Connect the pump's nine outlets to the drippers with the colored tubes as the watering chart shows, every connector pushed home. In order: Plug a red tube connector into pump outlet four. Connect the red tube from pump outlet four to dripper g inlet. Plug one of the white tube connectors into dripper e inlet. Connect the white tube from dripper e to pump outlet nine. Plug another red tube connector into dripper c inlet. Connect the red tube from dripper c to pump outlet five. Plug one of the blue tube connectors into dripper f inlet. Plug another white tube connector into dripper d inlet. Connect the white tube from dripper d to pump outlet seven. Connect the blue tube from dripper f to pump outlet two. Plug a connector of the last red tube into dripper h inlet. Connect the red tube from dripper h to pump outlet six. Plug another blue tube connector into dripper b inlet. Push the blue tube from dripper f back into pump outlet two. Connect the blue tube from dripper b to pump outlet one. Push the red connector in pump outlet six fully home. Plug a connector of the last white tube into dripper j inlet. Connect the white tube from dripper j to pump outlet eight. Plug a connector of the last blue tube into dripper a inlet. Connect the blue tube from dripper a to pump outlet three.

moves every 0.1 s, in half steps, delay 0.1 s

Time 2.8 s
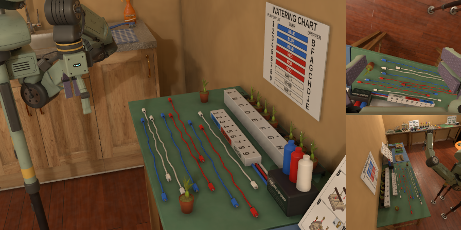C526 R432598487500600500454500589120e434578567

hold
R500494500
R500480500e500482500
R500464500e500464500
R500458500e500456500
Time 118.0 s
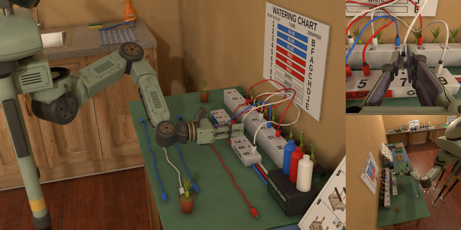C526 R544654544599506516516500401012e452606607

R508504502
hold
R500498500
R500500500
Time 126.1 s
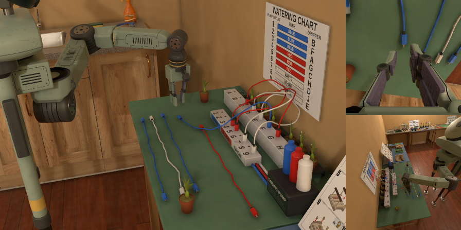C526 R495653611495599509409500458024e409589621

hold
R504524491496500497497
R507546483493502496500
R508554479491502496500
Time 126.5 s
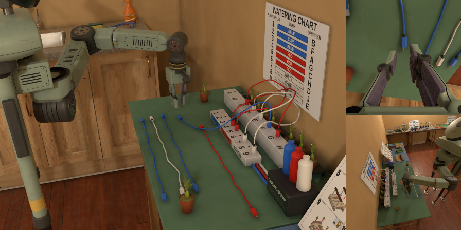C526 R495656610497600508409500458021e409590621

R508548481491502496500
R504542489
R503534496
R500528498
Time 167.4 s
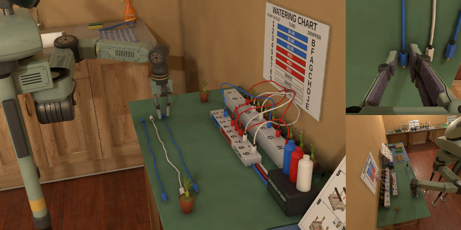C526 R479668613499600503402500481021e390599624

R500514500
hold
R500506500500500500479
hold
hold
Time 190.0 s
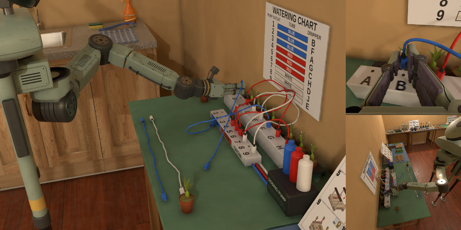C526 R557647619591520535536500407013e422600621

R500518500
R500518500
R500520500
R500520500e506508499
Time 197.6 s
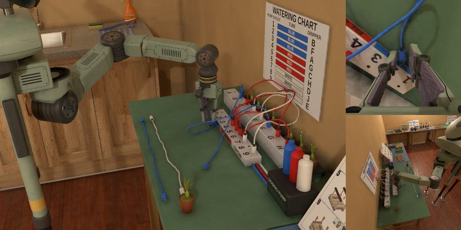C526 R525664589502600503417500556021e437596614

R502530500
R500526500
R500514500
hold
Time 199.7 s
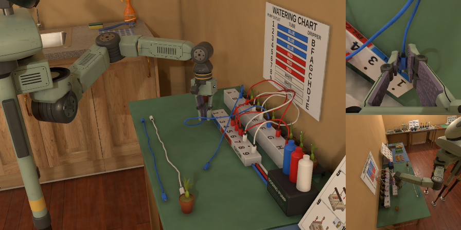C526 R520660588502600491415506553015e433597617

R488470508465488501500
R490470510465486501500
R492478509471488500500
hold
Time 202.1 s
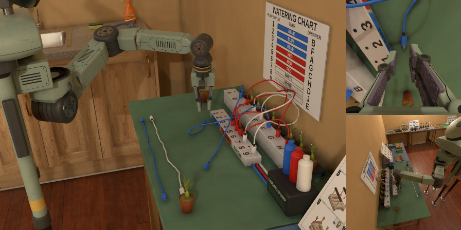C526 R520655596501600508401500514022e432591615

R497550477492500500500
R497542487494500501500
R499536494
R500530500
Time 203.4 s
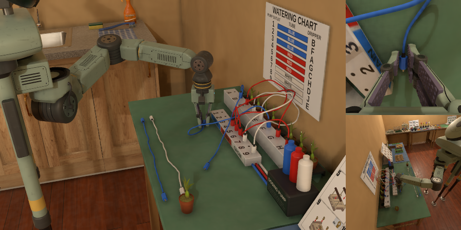C526 R519670592500600503401500514014e433599617

hold
hold
hold
hold
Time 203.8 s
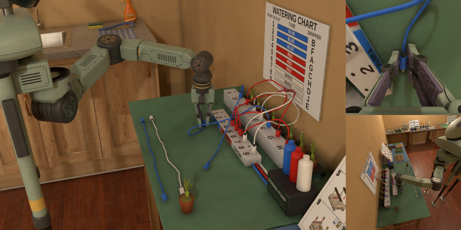C526 R519670592500600503401500514013e433599617

hold
R497486504486500499500
R491468506470500496500
R481452514462498496500
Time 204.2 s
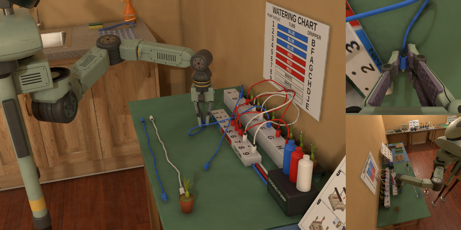C526 R519669592500600500401500514013e432600617

R474450519462496496500
R474450519462494496500
R472450519462492496500
R472448517462492496500
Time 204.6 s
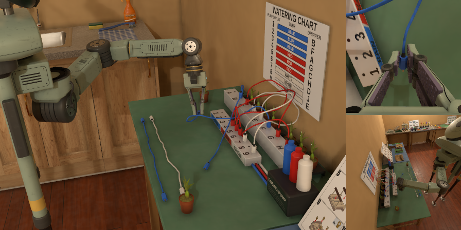C526 R513657596505595469401508509013e422604622

R475448513462490494500
R480448508462488494500
R483450503464488495500
R486450497465488493500
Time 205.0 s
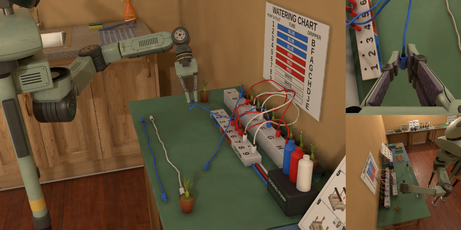C526 R508646598513583445401514498013e412610625

R491448492465486493500
R498448487467482491500
R502450482467482491500
R507450477467480491500
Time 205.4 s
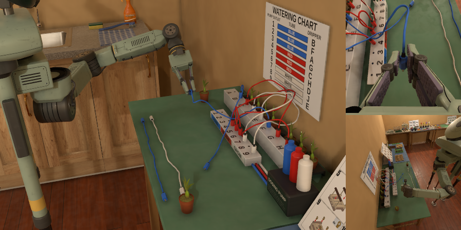C526 R507634596525566429403518482013e406616626

R511452476469478492500e469526502
R514454470469478490500e467524501
R519456467469476490500e469530500
R524460464471474492500
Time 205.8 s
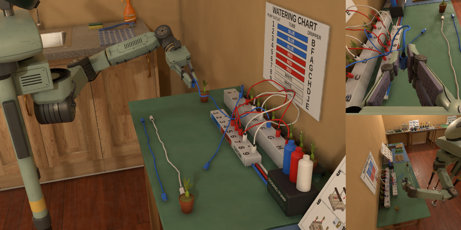C526 R509625590541547422409518463013e400621627

R526464462473474492500
R528474463475472491500
R532478464475470491500
R532486464476470495500
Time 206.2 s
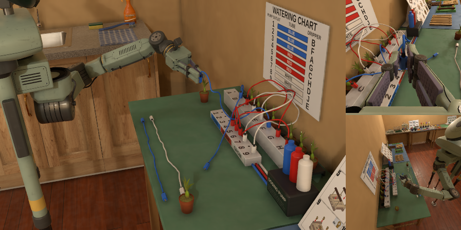C526 R515618583557531423418515445013e394628626

R533496466478470496500
R534506472480468496500
R533516476482466498500
R530526484484464501500
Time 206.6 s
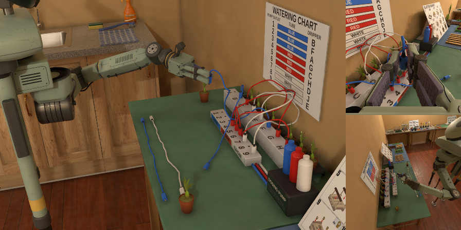C526 R523616576576515436435505424013e390630626

R526538493484464501500
R520550504485464503500
R516560513489464504500
R509566524493462505500
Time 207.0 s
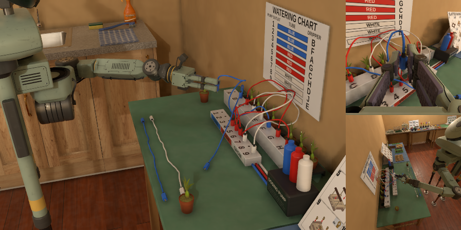C526 R528625574590510457457494410013e387620626

R506572532493462505500e527392489
R502572539497462504500e539420488
R501568543502462502500e547442489
R499560543504460501500e553458492
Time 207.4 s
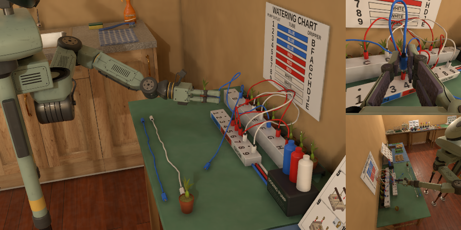C526 R529640582598510483484490402013e391600625

R500550539506460501500e556480495
R503540533511462498500e562496496
R507532526513464497500
R517524518511468496500
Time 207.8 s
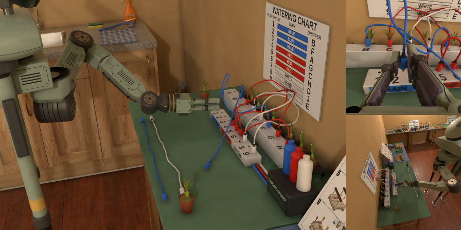C526 R529650590599509511511495401013e402596624

R528518514509476498500
R536516511506486499500
R541514510
R526508503
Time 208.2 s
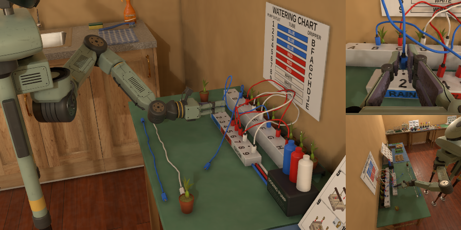C526 R536654593596506526526500403013e415601623

hold
hold
R500498500
hold
R500504500
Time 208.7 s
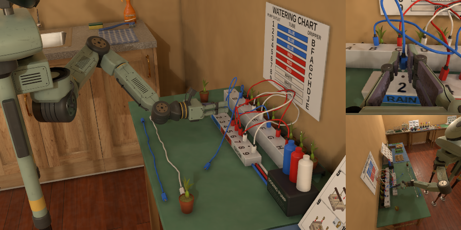C526 R538655593596506526526500403013e417602623

R500512500
R500518500
R500518500
R500520500
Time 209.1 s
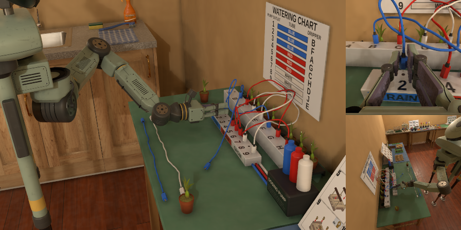C526 R538657593596506526526500403013e418604623

R500520500
R500524500
R502528500
R502528500
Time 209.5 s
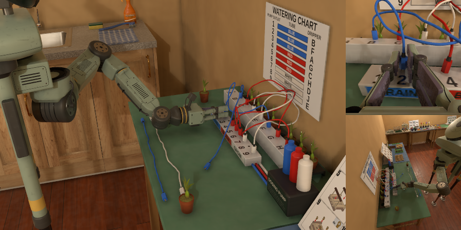C526 R538660593596505526526500403013e418608623

R502522500
hold
hold
R502508500
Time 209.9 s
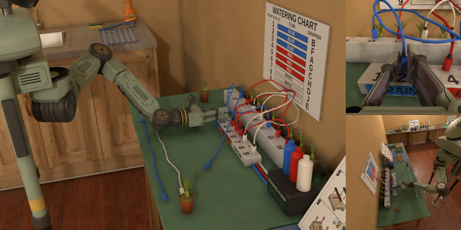C526 R538661593596504526526500403013e419610624

R502496500e501476496
R502494500e505478495
Re505490497
hold
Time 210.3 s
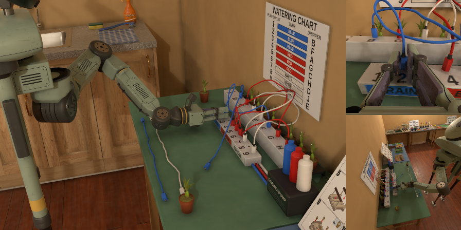C526 R538660593596507526526500403013e419606623

hold
R500498500500500498514
R500500500500500498511
hold
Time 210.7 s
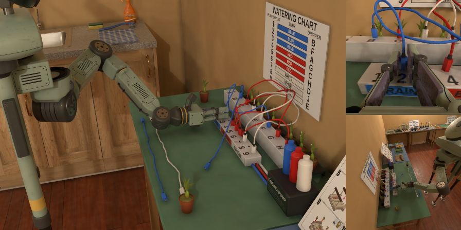C526 R538660593596506526526500403015e419606623

R496502499
R480494496
R463486490
R452482486497496505500
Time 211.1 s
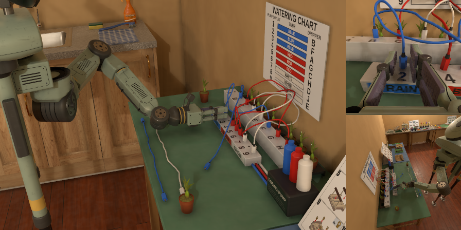C526 R535659593596506526526500403024e418606623

R450480484492490509500
R464478478483484513500
R479480471476480518500
R493484464474480519500
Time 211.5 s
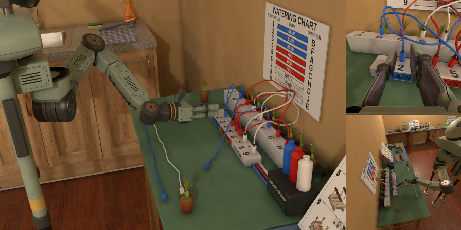C526 R526655588593516533534493406024e413600623

R499484457473480521500
R500486449473482521500
R502486439471484521500e545510489
R503488435471486521500e547520489
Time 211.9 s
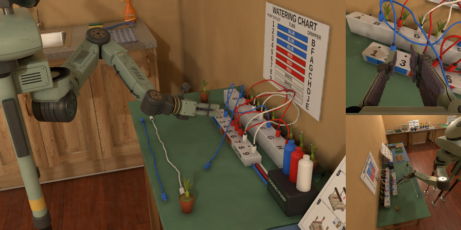C526 R526651578584537540549482415024e421593620

R500490431472486525500e555504483
R494492427474488527500e561492472
R491494425476488528500
R489496424476490528500
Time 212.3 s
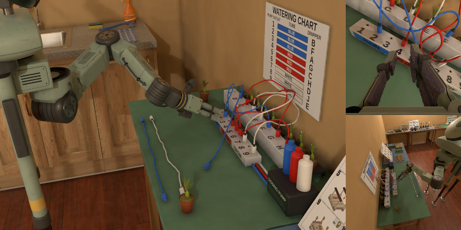C526 R525649563571559538561475424024e433595616

R485498422476490530500
R483500425478490530500
R481500423477492532500
R480502427480492531500
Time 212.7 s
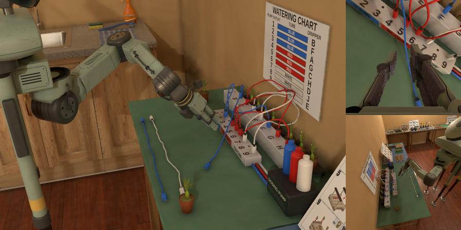C526 R522649549556577531570476433024e446595609

R480504429478492530500e544500464
R485504434478490530500e538492465
R486502436476488530500e535500468
R490504441476490528500
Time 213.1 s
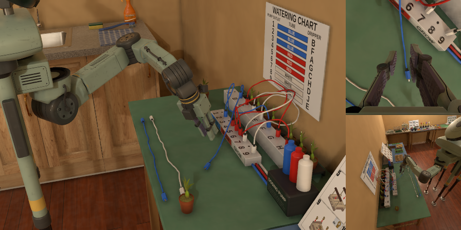C526 R518649531532593519580484442024e456595601

R492508449476490528500
R495508456476488528500
R496510460476490528500
R498512471476490528500
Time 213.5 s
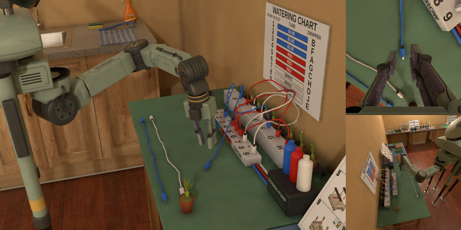C526 R516650521511599503587492452024e463600596

R498514481478492528500e511534496
R498510491486496518500
hold
R500500500
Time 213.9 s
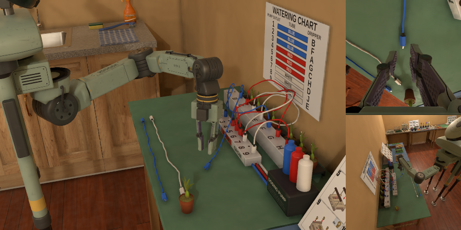C526 R516653517495599490590500456024e465606594

hold
R502504502502500498497
R504524509505498497500
R507544516507498497500
R507552518509498498500
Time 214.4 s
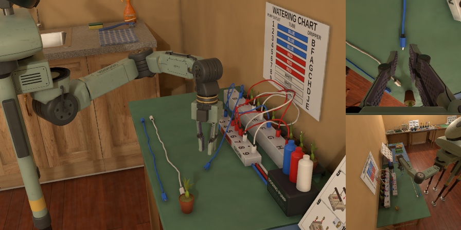C526 R516655518496600492590500456021e465607595

R507548516507498495500e500510502
R504540509e497510505
R501536504502500498500e500510502
R500530502
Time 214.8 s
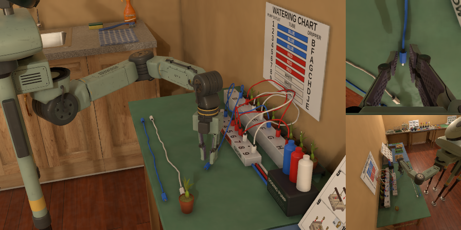C526 R518665521499600496591500458021e465610596

R500524500
R500514500
hold
hold
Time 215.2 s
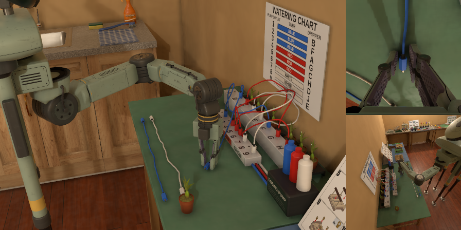C526 R518670521499600497591500457021e465612596

R498506500500500502479
hold
hold
hold
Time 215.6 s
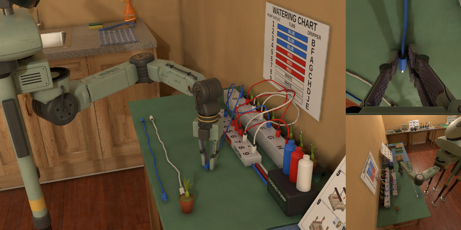C526 R518670521499600497591499458014e465612596

R498504502
hold
hold
hold
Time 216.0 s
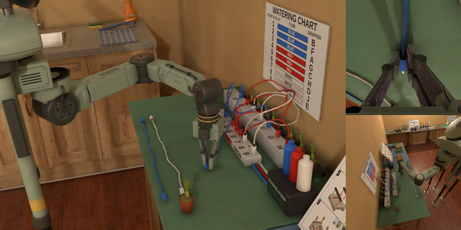C526 R518670521499600497590499457011e465612596

hold
hold
R499486506508504491500
R500466512516508481500
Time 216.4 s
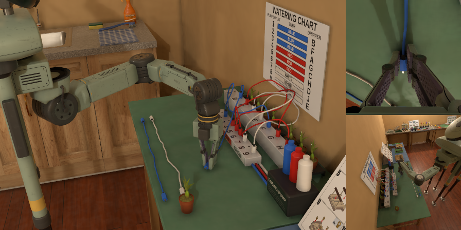C526 R518670521500600498590499457011e465613596

R502454519521510476500
R503454527522510474500
R503456535524512474500e477448512
R503460544524512474500e470448516
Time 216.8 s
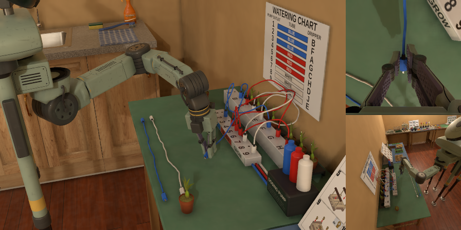C526 R518660526519597512586490449011e463604597

R504464550522512474500
R505468554522512474500
R508472561524512474500
R509476565522512474500
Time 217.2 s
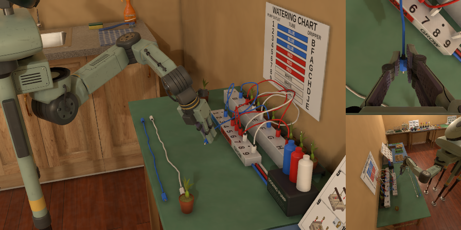C526 R519653537539588526578483439011e455594601

R510484571522512474500
R513490578522512472500e437484538
R512496582522512472500e433488539
R512500584522512472500e431498539
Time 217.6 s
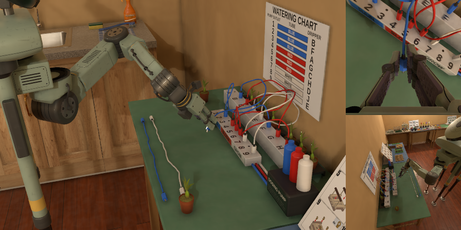C526 R521650551556576534569480431011e444590608

R509502587522512472500e427504538
R507506587522512474500
R507506587523514476500
R508506583523514476500
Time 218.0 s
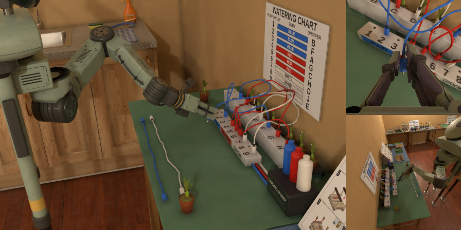C526 R523650572574554539557480420011e428591617

R506504579523516476500
R504502572525516478500
R505500568525516478500
R508500563525516478500
